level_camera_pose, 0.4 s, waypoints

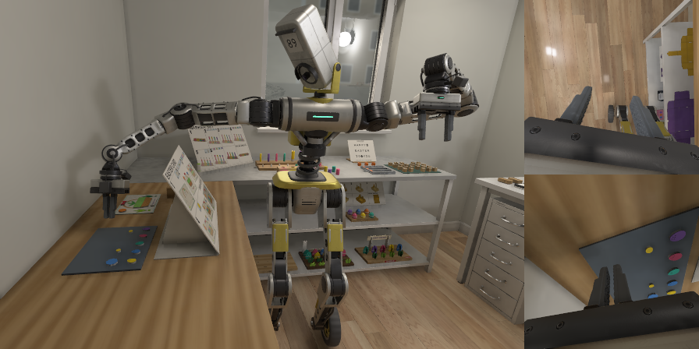R -507 429 883, 1 95 -31, 100 0 5, 8. L 506 112 815, -4 94 -34, -99 0 11, 60. Base. Camera 495, 1 29 96, 100 -4 0
R373607471501595469600500505008 L626528454496594466401500511060 B500500500

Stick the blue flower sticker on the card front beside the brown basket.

R376602461497595469600500491011
